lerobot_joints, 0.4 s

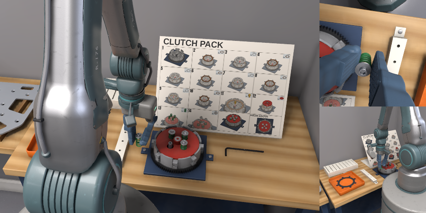R joints -13 16 144 1 20 3, 335 71 114, 0 0 -100, -15 99 1, 18. Torso joints 258. Camera -203 -259 754, 70 33 -64, 43 -90 0
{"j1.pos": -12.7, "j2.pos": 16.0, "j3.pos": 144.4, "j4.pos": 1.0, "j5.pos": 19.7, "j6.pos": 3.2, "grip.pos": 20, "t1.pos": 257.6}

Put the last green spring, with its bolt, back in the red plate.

{"j1.pos": -1.5, "j2.pos": 20.2, "j3.pos": 136.8, "j4.pos": 0.2, "j5.pos": 23.0, "j6.pos": 24.1, "grip.pos": 17, "t1.pos": 257.6}
